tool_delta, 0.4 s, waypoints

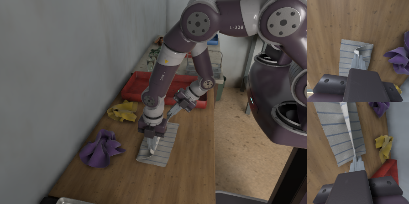R 68 581 790, -64 77 2, -73 -62 28, 2. L -14 578 587, -5 100 2, -96 -5 28, 2. Base. Camera 1419, -1 55 84, 100 2 0

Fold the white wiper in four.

R497468507506500500498 L501480527504500500498 B500500500
